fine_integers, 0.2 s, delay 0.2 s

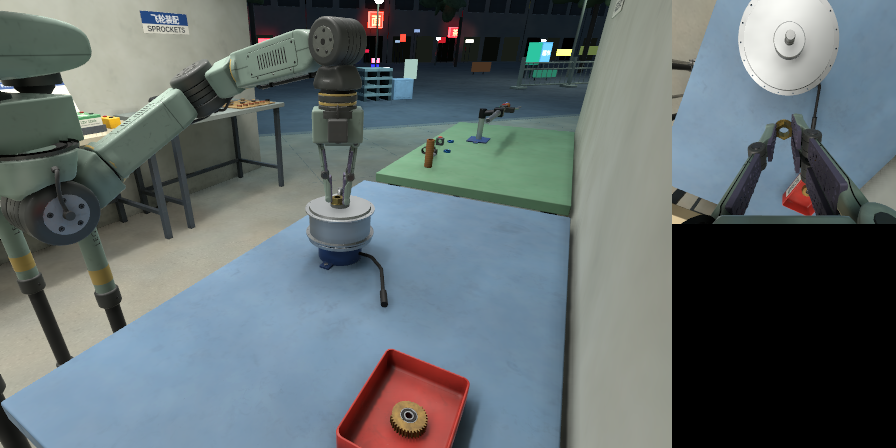R 686 179 999, 0 0 -100, 96 27 0, 18. Base. Camera 851 -433 1234, -24 87 -43, 96 26 0
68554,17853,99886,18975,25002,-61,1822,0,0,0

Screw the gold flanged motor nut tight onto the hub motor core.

66720,26495,101967,10383,29673,-112,23,1,3,0
